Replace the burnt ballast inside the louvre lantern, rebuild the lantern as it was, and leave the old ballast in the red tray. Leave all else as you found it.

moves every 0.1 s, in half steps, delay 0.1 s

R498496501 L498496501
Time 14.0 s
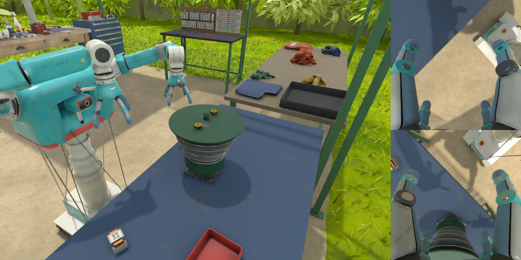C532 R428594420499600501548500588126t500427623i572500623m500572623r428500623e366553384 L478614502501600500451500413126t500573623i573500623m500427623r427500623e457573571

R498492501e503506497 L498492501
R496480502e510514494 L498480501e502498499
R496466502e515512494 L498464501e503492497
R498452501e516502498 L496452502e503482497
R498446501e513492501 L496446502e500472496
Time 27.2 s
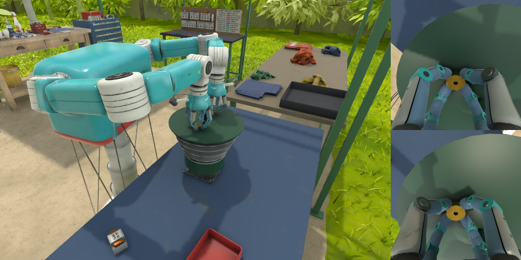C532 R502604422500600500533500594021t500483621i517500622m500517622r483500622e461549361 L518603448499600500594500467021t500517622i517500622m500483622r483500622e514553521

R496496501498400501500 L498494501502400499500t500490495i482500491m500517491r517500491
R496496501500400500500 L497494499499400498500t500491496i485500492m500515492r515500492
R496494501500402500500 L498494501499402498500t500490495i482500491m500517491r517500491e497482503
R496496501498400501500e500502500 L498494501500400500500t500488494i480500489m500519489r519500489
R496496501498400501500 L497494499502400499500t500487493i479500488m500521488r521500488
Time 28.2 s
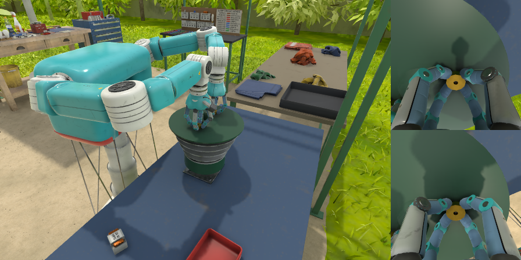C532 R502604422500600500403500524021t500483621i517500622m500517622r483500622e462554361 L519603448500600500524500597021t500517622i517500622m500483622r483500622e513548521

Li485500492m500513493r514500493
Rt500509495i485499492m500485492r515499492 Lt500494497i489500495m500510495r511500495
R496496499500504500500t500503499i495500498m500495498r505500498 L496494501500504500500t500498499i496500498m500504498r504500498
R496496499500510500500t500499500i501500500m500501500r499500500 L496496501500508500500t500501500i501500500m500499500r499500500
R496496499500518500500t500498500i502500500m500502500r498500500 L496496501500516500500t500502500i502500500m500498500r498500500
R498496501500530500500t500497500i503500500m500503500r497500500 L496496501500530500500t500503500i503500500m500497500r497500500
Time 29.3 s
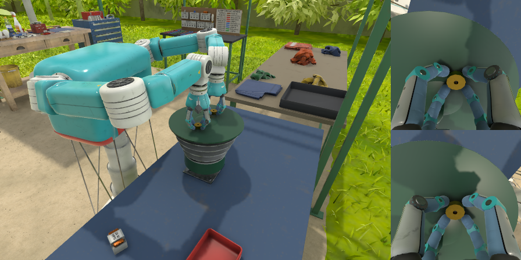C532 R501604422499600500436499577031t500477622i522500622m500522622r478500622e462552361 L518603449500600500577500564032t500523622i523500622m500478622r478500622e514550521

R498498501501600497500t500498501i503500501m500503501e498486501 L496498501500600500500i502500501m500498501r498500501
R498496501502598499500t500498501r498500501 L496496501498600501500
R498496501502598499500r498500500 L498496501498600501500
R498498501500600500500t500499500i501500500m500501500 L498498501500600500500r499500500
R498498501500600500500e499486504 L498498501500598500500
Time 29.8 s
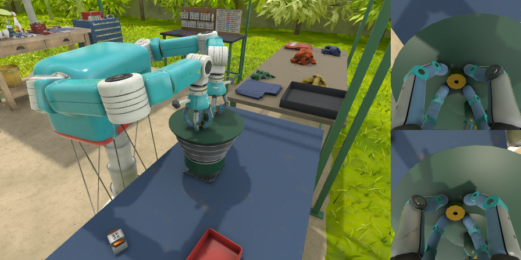C532 R501604422500600500524500597037t500475623i525500623m500525623r475500623e461550361 L518603449499600500597500475038t500525623i526500623m500474623r475500623e514552521

R498496501502600499500 L498496501498600501500
R498496501501598497500 L498496501498600501500
R498498501500598500500e496484501 L498498501500598500500
R498498501500600500500 L498498501500600500500
R498496501500600500500 L498498501498600501500
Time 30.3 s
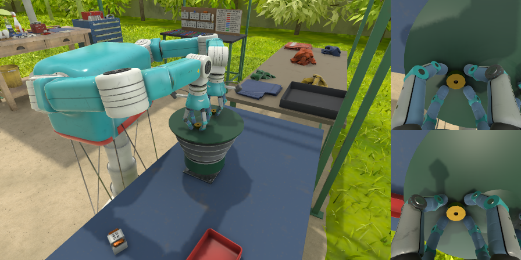C532 R501604422500600500593500538038t500474623i526500623m500526623r474500623e461546362 L518603448499600500537500407038t500525623i526500623m500474623r474500623e514554521

R498496501502600499500 L498498501498600501500
R498496501501600497500e497484503 L498496501500600500500
R498496501500592500500 L498496501500592500500
R498496501500558500500 L498496501500558500500
R498498501500520500500 L498498501500520500500
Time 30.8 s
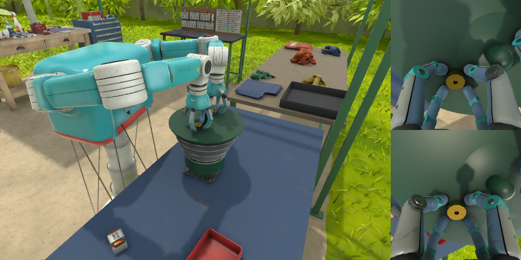C532 R502604422500600500586500449038t500474623i526500623m500526623r474500623e460542363 L518603448500600500449500414038t500525623i526500623m500474623r474500623e515556520

R498498501
hold
Rt500504500i496500500m500496500r504500500 Lt500496500i495500500m500505500r504500500
R498498501500496500500t500505500i495500500m500495500 L499498503499496498500i494500500r505500500
R498498501500492500500t500505500m500495500r504500500 L498498501499492498500t500495500i494500500m500506500r505500500
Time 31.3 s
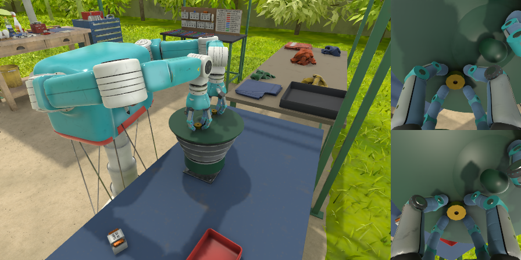C532 R502604422500600500581500441034t500476623i524500623m500524623r475500623e460542363 L518603448500600500441500419034t500523623i524500624m500476623r475500623e515556520

R498496501499490498500t500505500i495500500m500495500r505500500 L498498501500490500500t500495500i495500500m500505500r505500500
R498496501499490498500i496500500m500496500 L498496501500490500500t500498500i496500499m500504499r503500499
R498496501500486500500t500502499i497500499m500497499r502500499 L498496501500486500500t500494497i489500495m500511495r510500496
R498498501500478500500t500507497i490500495m500489495r510500496 L498496501500478500500t500490495i482500491m500517491r516500492
R498498501500448500500t500512493i482500490m500482490r517500491 L498496501500448500500t500490495
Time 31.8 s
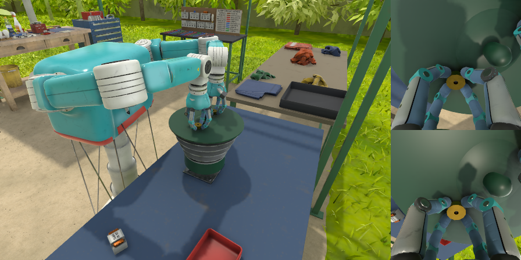C532 R502604422500600500587500451025t500481623i520500623m500520623r480500623e460542363 L518603448500600500451500413023t500519622i518500623m500482623r482500622e515556521

R498496501500418500500t500514493i480500490m500480489r519500490e501508497 L498496501500418500500
R498496501498404501500t500510495i485500493m500485492r513500493 L498494501500404500500
R498496501498400501500m500485493r513500494 L498494501499400498500
R498496501500400500500i486500493 L498496501501400497500
R498496501500400500500 L498494501502400499500
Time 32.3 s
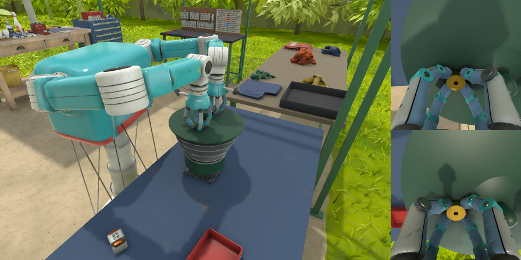C532 R502604422500600500596500528022t500483622i518500622m500518622r482500622e461546362 L518603448500600500528500404022t500518622i518500623m500483622r482500622e515555521

R498496501498400501500e502510499 L498494501500400500500
R498496501498400501500 L498496501500398500500
R496496501500402500500 L498494501500400500500
R496496501500400500500 L498494501500400500500
R496496501498400501500e503508501 L498496501501402497500
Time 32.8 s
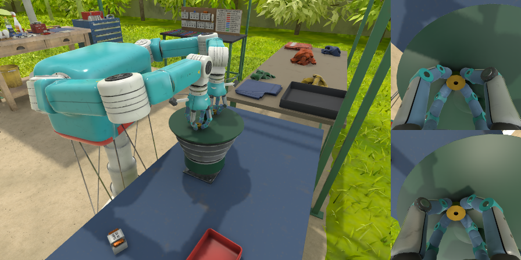C532 R502604422500600501534499594022t500483622i518500622m500518622r482500622e461549361 L518603448499600500594501467022t500518622i518500623m500482622r482500622e514553521

R496496501498400501500t500511495i485500493m500484492r514500493 L498494501502400499500t500489495i482500490m500517491r516500492
R496496501498400501500t500512493i483500491m500481490r517500491 L498494501500400500500t500488493i480500488m500519489r518500490
R496496501498400501500t500514493i481500490m500479489r519500490 L498496501500400500500t500489495i482500490m500517491r516500492
R496496501500400500500t500515492i480500489m500478488r520500489e499502498 L498494501502400499500t500491495i483500491m500516492r514500493
R496496501500400500500m500479488 L498494501502400499500t500492496i484500492m500515493r513500494
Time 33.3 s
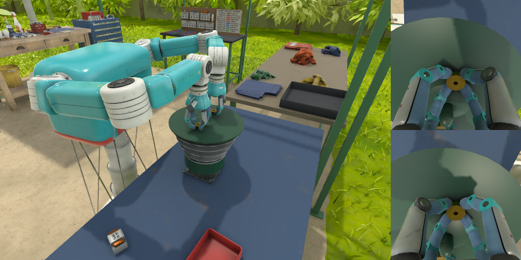C532 R502604422499600500444500583021t500483622i517500622m500518622r482500622e462553361 L518603448500600500582501557022t500517622i517500623m500483622r483500622e514551521

R496496501498400501500 L498494501499402498500t500491495i483500491m500516492r514500493
R496496501498408501500 L499494503499408498500t500489494i481500489m500518490r517500491
R496496501500442500500 L499494503500442500500t500491496i484500492m500515493r513500494
L498494501500480500500t500490495i482500490m500517491r515500492
L498494501500496500500t500491496i484500492m500515493r513500494
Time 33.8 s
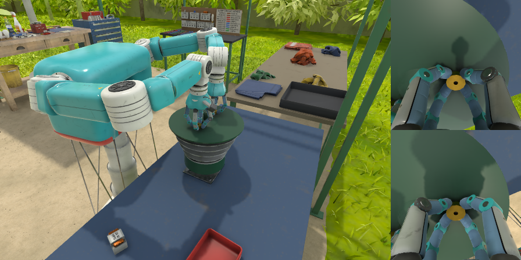C532 R502604422500600500403500524021t500483622i517500622m500517622r483500622e462554361 L518603448500600500524500597022t500518622i518500623m500483622r483500622e514549521

Lt500490495i483500491m500516492r514500493
Rt500511494i484499492m500484492r515499492 Lt500492496i486500493m500513494r512500494
R496496501500504500500t500504498i494500498m500494498r505500498 L496494501500504500500t500497499i495500498m500505498r504500498
R496496501500510500500t500499500i501500500m500501500r499500500 L496494501500510500500t500501500i501500500m500499500r499500500
R498496501500518500500t500498500i502500500m500502500r498500500 L499496503500518500500t500502500i502500500m500498500r498500500
R498496501500528500500t500497500i503500500m500503500r497500500 L499496503500528500500t500503500i503500500m500497500r497500500
